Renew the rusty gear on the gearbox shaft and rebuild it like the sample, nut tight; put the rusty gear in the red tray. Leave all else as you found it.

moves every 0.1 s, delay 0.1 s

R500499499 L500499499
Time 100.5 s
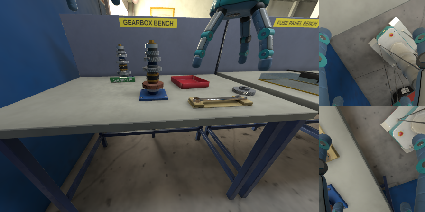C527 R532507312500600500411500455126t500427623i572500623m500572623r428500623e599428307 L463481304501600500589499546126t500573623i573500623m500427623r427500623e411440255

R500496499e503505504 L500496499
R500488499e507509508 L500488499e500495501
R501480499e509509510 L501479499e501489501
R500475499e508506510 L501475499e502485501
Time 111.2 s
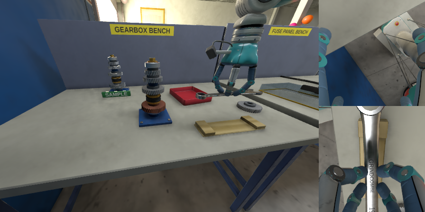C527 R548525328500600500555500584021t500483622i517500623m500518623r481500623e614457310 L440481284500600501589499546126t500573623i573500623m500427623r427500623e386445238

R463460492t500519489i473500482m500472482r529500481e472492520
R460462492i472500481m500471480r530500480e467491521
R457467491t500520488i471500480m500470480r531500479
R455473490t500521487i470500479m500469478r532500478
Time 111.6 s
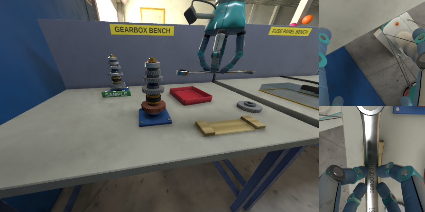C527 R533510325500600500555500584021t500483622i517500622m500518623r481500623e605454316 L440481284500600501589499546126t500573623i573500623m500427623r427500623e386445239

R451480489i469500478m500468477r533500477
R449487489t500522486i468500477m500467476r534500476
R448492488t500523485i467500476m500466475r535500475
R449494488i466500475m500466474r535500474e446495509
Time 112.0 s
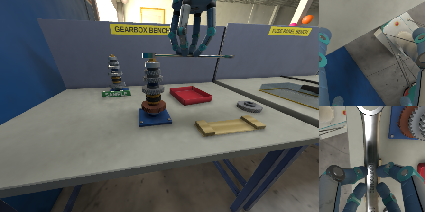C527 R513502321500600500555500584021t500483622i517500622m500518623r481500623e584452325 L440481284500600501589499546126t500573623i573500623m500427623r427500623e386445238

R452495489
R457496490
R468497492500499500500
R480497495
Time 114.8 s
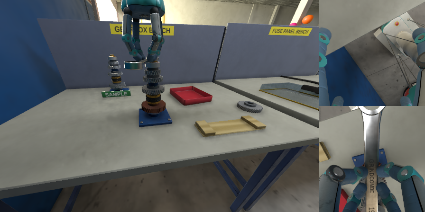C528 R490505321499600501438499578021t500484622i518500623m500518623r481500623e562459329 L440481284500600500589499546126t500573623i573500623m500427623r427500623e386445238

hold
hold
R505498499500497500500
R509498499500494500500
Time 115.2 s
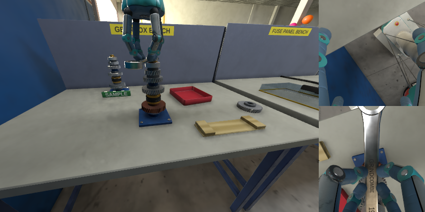C527 R490505322499600501437499578021t500484622i518500623m500518623r481500623e562459329 L440481284500600501589499546126t500573623i573500623m500427623r427500623e386445238

R511499499500492500500
R513499500501490500500
R514499500501489500500
R514498501500488500500
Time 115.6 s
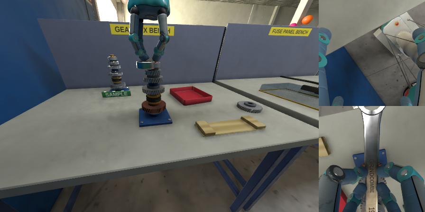C527 R494505322498600501427498569021t500484622i518500623m500518623r481500623e567459329 L440481284500600501589499546126t500573623i573500623m500427623r427500623e387445238

R516498502500486500500
R518499504501483500500
R521499506501478500500
R524498509501474500500
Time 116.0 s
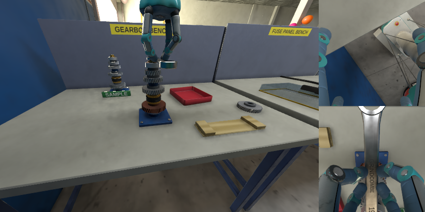C527 R500505323498600501414498551021t500484622i518500623m500518623r481500623e573460329 L440481284500600501589499546126t500573623i573500623m500427623r427500623e386445239

R523498512500473500500
R520498512500475500500e520500496
R515499511501481500500e515497496
R510499508501487500500e511498497 L500499499
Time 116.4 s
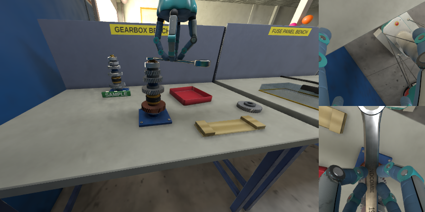C527 R509505327498600500401499516021t500484622i518500623m500518623r481500623e582461328 L440481284500600501589499546126t500573623i573500623m500427623r427500623e386446238

R505498504e504501499
R501498501500498500500
R500498500
hold
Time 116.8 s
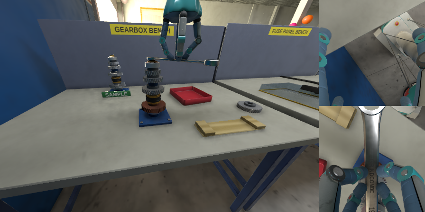C527 R511505329499600500400499507021t500484622i518500623m500518623r481500623e583461327 L440481284500600501589499546126t500573623i573500623m500427623r427500623e386445238

R501498499
R505498497
R510498493
R514497490
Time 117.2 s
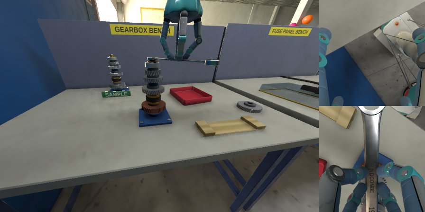C528 R512505328499600500400499507021t500484622i518500623m500518623r481500623e584461327 L440481284500600501589499546126t500573623i573500623m500427623r427500623e386445238

R515495489
R513490491
R511485492500501500500
R508482495500503500500
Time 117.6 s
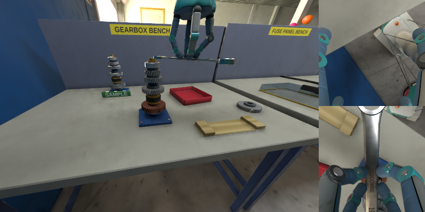C527 R517503325499600500400499507021t500484622i518500623m500518623r481500623e589460325 L440481284500600501589499546126t500573623i573500623m500427623r427500623e386445238

R506482498500506500500
R509489501500513500500
R513497502500521500500
R519502502500530500500
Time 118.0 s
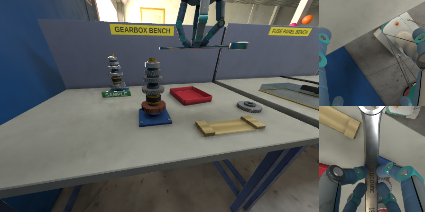C527 R521498324499600501402498522021t500484622i518500623m500518623r481500623e594456323 L440481284500600501589499546126t500573623i573500623m500427623r427500623e386445238

R523503502500536500500
R524504502500539500500e524495486
R524505503499540500500e523494485
R525506503499540500500e523496484
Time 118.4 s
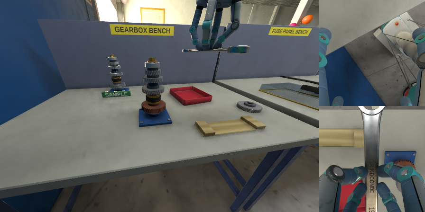C527 R531500326499600501427498569021t500484622i518500623m500518623r481500623e604455317 L440481284500600501589499546126t500573623i573500623m500427623r427500623e386445238

R525508503500540500500e522498484
R525514503500538500500e521500484
R525520503500535500500e520502484
R524528504500532500500e518504485
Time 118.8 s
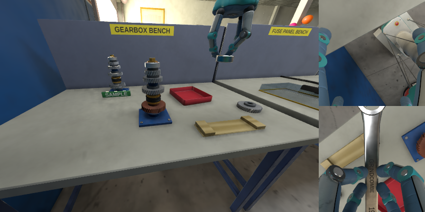C527 R540504327499600501470499595021t500484622i518500623m500518623r481500623e611454312 L440481284500600501589499546126t500573623i573500623m500427623r427500623e386445238

R522534503500528500500
R521539503500525500500
R520540502500522500500
R520542502500521500500
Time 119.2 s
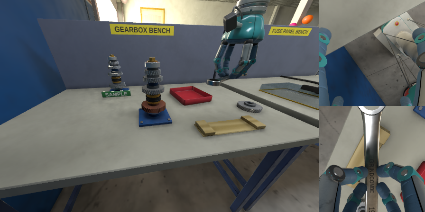C527 R549519329499600501513499599021t500484622i518500623m500518623r481500623e618457306 L440481284500600501589499546126t500573623i573500623m500427623r427500623e386445238

R520543502500521500500
R519543503500521500500
R518542502500519500500
R513541501500514500500
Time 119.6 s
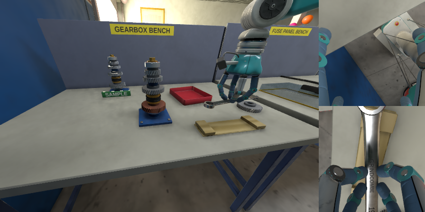C527 R558538330499600501543500590021t500484622i518500623m500518623r481500623e621461304 L440481284500600501589499546126t500573623i573500623m500427623r427500623e386445238

R508538500501508500500
R503529500501504500500
R501519500e495509506
R500511499e495505505
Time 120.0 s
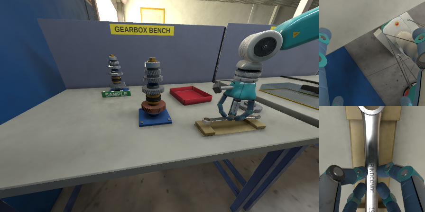C527 R562554331499600501556499583021t500484622i518500623m500518623r481500623e621467306 L440481284500600501589499546126t500573623i573500623m500427623r427500623e386445238

R500507499
hold
R500501499
hold
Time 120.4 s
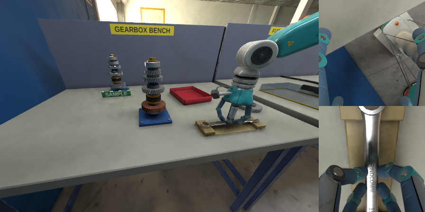C527 R562558331500600502556499583021t500484622i518500623m500518623r481500623e620469307 L440481284500600501589499546126t500573623i573500623m500427623r427500623e386445239

hold
R500501499499500500500t500521486i469500477m500468477r533500477
R500500499t500510494i482500489m500482489r519500489
Rt500497500i500500498m500499498r502500498
R500498499t500492501i507500500m500506500r495500500
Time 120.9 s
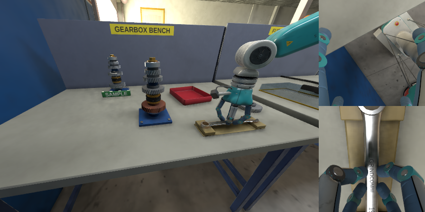C527 R562558331500600501556499583021t500484622i518500623m500518623r481500623e620469308 L440481284500600501589499546126t500573623i573500623m500427623r427500623e386445238

R500490499t500491502i508500501m500507501r494500501
R500481499t500492502m500508502r494500501
R498472499500504501500t500497501i503500501m500504501r497500501
R496467499500509501500t500500499m500501500r499500500
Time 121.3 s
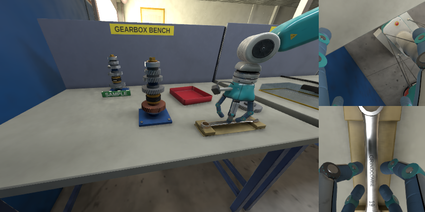C527 R561553331500600501557500582036t500475623i525500623m500525623r476500623e620467307 L440481284500600501589499546126t500573623i573500623m500427623r427500623e386445238

R491468500499518500500t500501500
R485472500499526500500
R481476500499533500500
R479477499500536500500
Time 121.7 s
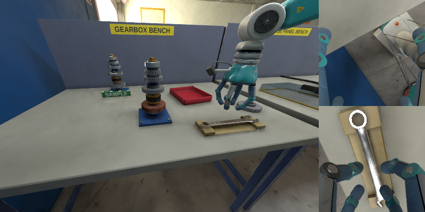C527 R556540331499600500579500561036t500475623i525500623m500525623r476500623e620463306 L440481284500600501589499546126t500573623i573500623m500427623r427500623e386445238

R479476499500538500500
R478476499500539500500e486495512
R478476500499539500500
R478476500499539500500
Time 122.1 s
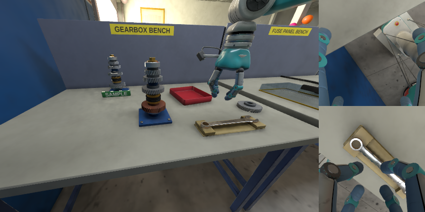C527 R547531331499600501599501510036t500476623i525500623m500525623r476500623e616462310 L440481284500600501589499546126t500573623i573500623m500427623r427500623e386445238

R478477499499539500500
R478476499500539500500
R479477499500539500500
R478476499500539500500
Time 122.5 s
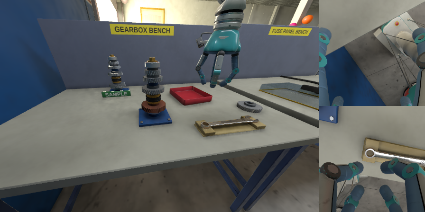C527 R538521331499600500589501455036t500476623i525500623m500525623r476500623e609461315 L440481284500600501589499546126t500573623i573500623m500427623r427500623e386445238

R478476499500539500500
R479476500500539500500
R479477499499539500500e480490509
R478477499499539500500
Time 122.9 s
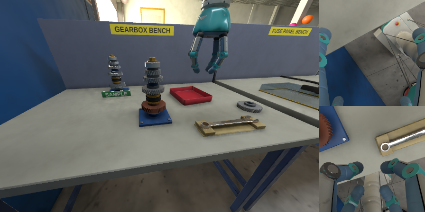C527 R528512331499600501550501413036t500476623i525500623m500525623r476500623e601459320 L440481284500600501589499546126t500573623i573500623m500427623r427500623e386445238

R478477499500538500500
R478477499500538500500
R477479499500539500500
R476483500500539500500
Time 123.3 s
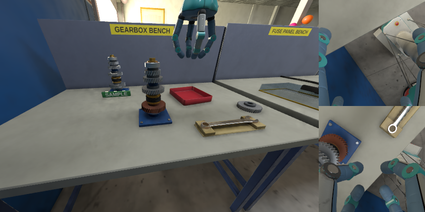C527 R519502331499600501495500400036t500476623i525500623m500525623r476500623e592454323 L440481284500600501589499546126t500573623i573500623m500427623r427500623e386445238

R474487499500539500500
R471490499500540500500
R470492499499539500500e471491504
R470494500499538500500e471492503
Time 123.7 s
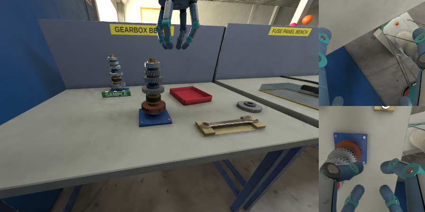C527 R507498331500600501441500419036t500476623i525500623m500525623r476500623e580451326 L440481284500600501589499546126t500573623i573500623m500427623r427500623e386445238

R472495499500536500500e472493502
R475496499501532500500e475495501
R481497499500524500500e482496500
R488497499500517501500
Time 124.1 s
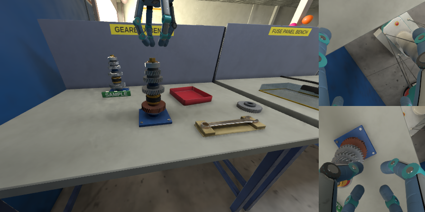C527 R495496331500600501410500457036t500476623i525500623m500525623r476500623e568448326 L440481284500600501589499546126t500573623i573500623m500427623r427500623e386445238

R495498499
R499498499500502500500
hold
hold
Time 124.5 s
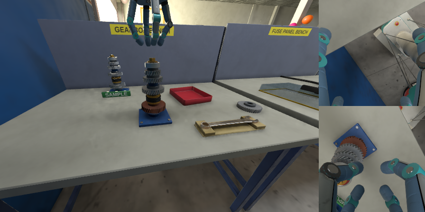C527 R493496331499600500406500467036t500476623i525500623m500525623r476500623e565447326 L440481284500600501589499546126t500573623i573500623m500427623r427500623e386445238

B501500499
R501499499 B510500495
B524500487
B536499479
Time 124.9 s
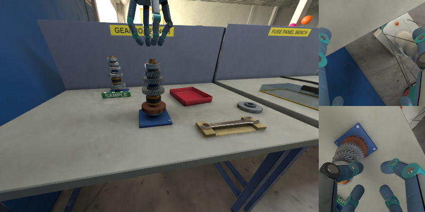C527 R493495330499600501406500467036t500476623i525500623m500525623r476500623e564447327 L440481284500600501589499546126t500573623i573500623m500427623r427500623e386446238

B541499476
B538499478
B524498489
hold
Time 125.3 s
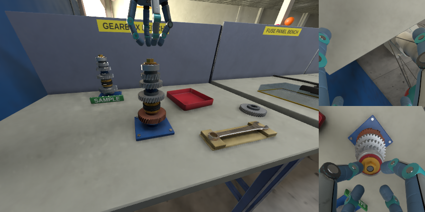C528 R493496331500600500406500467036t500476623i525500623m500525623r476500623e565447325 L440482284501600500589499546126t500573623i573500623m500427623r427500623e387445236

hold
R501497497
hold
hold
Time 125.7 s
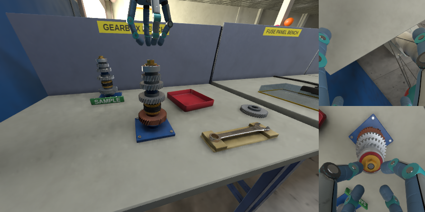C527 R493496331499600500406499467036t500476623i525500623m500525623r476500623e565447326 L440481284500600501589499546126t500573623i573500623m500427623r427500623e386445239

hold
hold
hold
hold
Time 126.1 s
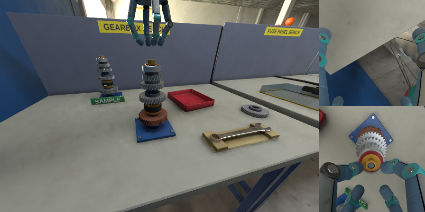C527 R493496331499600500406500467036t500476623i525500623m500525623r476500623e565447327 L440481284500600501589499546126t500573623i573500623m500427623r427500623e386445239

hold
R500503499500505500500 B500500500
R500509499500509500500
R499516500500509499500
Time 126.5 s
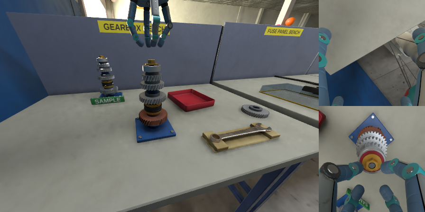C527 R493498331500600500404500473036t500476623i525500623m500525623r476500623e565448327 L440481284500600501589499546126t500573623i573500623m500427623r427500623e386445239

R499520500500506500500
R500518499500503500500
R501513499
R501506498
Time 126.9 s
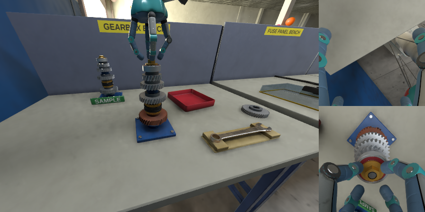C527 R492505331500600500402500479036t500476623i525500623m500525623r476500623e564450327 L440481284500600501589499546126t500573623i573500623m500427623r427500623e386445238

hold
hold
hold
Rt500506500i495500500m500495500r505500500
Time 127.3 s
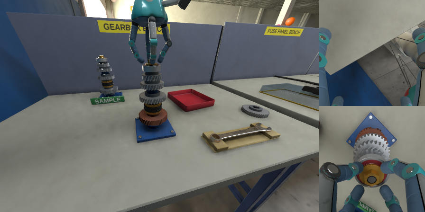C527 R493506331500600500402500479036t500476623i525500623m500525623r476500623e564451328 L440481284500600501589499546126t500573623i573500623m500427623r427500623e386445238

R500499500
Rt500506500i495500500m500495500r505500500
Rt500506500i494500500m500495500r506500500
Rt500506500i494500500m500495500r506500500
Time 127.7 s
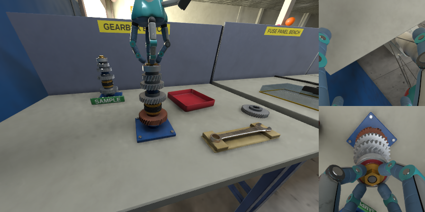C527 R493507331500600500402500479025t500482624i520500623m500520623r480500623e564451328 L440481284500600501589499546126t500573623i573500623m500427623r427500623e386445238

Rt500506500i499500500m500495500r506500500
Rt500501499i500500499m500494500r506500500
R500499499m500494499r501500499
Rm500494500
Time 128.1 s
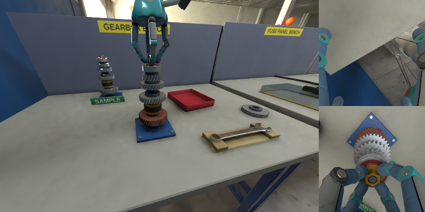C527 R493506331500600500402500479018t500483624i520500624m500515624r484500625e564451328 L440481284500600501589499546126t500573623i573500623m500427623r427500623e386445238

Rt500510496i489500495m500491495r512500494
Rt500517492i480500491m500484490r521500489
Rt500519491i478500489m500480487r522500488
R500499499500497500500t500515493i484500493m500483490r516500492
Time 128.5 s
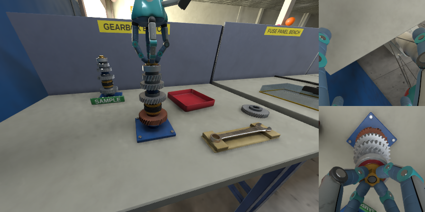C527 R493507331500600500402500479014t500485623i516500622m500513623r488500622e564451328 L440481284500600501589499546126t500573623i573500623m500427623r427500623e386445238

R500499498500492500500
R500500498500477501500r516500491
R501500498500457501500t500516491i483500490m500481488r519500489
R501500499500444500500t500518490i480500489m500479487r521500487
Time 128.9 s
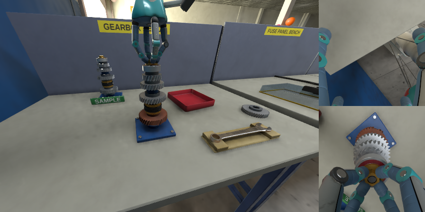C527 R493506331500600500410500456014t500485624i516500623m500513623r487500623e564452328 L440481284500600501589499546126t500573623i573500623m500427623r427500623e386445238

R501500499500439500500t500519489i478500487m500477485r523500485
R501500499500439500500
R501500499500438501500
R501500499500439501500
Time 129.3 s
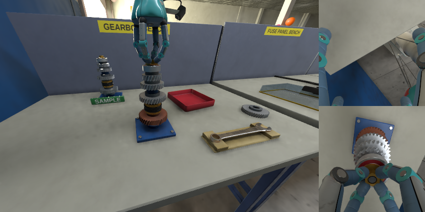C527 R493506331500600500477500403014t500486623i515500622m500513623r488500622e564455329 L440481284500600501589499546126t500573623i573500623m500427623r427500623e386445238

R501500500500439500500
R501500500500439500500e500505501
R501500500500439500500
R501500500500439501500
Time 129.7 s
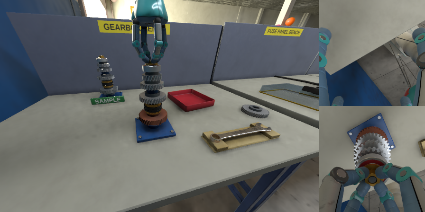C527 R493506330500600500562500421014t500486623i515500622m500513623r488500622e564458329 L440481284500600501589499546126t500573623i573500623m500427623r427500623e386445239

R500500501500439500500
R500500501500439500500
R500500501500438500500
R499500501500439501500
